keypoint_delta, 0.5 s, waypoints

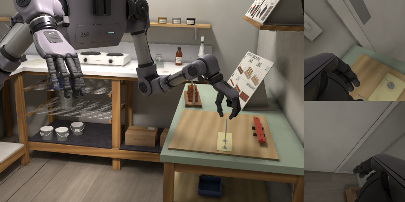R -205 208 817, 0 100 0, 70 0 -71, 96, tips 15 -12 123, 26 105 124, 5 106 125, -16 106 122, -40 102 103. L 312 444 1340, 0 100 0, -87 0 50, 23, tips 15 -28 124, 22 -66 125, 5 -66 125, -11 -40 66, -27 -37 59. Base. Camera 571, 1 28 96, 100 -2 0

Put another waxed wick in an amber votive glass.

R500500500 L500525500504499498496499502t500500500i500501500m500500500r500500500l500500500 B500500500
